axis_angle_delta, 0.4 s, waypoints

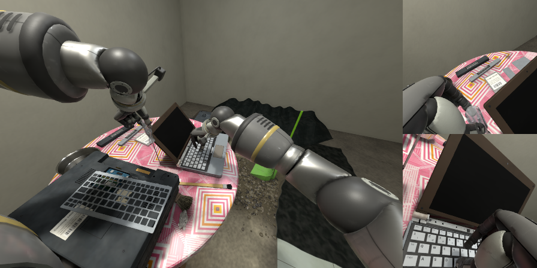R 732 211 75, 0 0 -100, 36 93 0, 7, tips 13 25 105, 13 53 106, 6 37 62, -8 34 55, -18 33 50. L 610 331 231, 29 -11 -95, -7 -99 9, 7, tips 14 -25 104, 13 -51 105, 5 -38 52, -9 -36 47, -18 -35 43. Camera 368 35 461, 72 32 -61, 40 -91 0

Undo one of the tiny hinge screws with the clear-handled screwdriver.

right position: 0.0 0.0 0.0; gripper: 0.7; thumb: 0.0 0.1 0.0; index: 0.0 0.0 0.0; middle: 0.0 0.0 0.0; little: 0.0 0.0 0.0
left position: -0.8 6.4 -2.5; rotation: -0.75 0.11 0.66 28.3; gripper: 0.0; thumb: 0.0 -2.3 -0.9; index: 0.5 2.3 -1.1; middle: 0.0 0.0 0.0; ring: 0.0 0.1 0.0; little: 0.1 0.1 0.1
